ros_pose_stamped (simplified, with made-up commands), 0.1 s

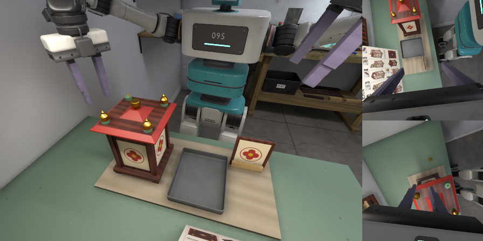R 534 -257 304, 0 0 -100, -93 36 0, 44. L 386 245 409, 3 -31 -95, -100 -8 0, 128. Base. Camera 840 122 552, -73 -28 -62, -37 93 1
right_pose: {position: {x: 0.5343, y: -0.2573, z: 0.3044}, orientation: {x: 0.567, y: -0.824, z: 0.000, w: 0.001}}
right_gripper: {position: 0.0437}
left_pose: {position: {x: 0.3860, y: 0.2454, z: 0.4092}, orientation: {x: 0.726, y: -0.670, z: 0.116, w: 0.107}}
left_gripper: {position: 0.1280}
base: {forward: 0.0000, left: 0.0000, turn_left: 0.000}

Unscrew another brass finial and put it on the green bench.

right_pose: {position: {x: 0.5584, y: -0.2275, z: 0.3109}, orientation: {x: 0.456, y: -0.890, z: 0.001, w: 0.000}}
left_pose: {position: {x: 0.3861, y: 0.2454, z: 0.4092}, orientation: {x: 0.726, y: -0.669, z: 0.116, w: 0.107}}
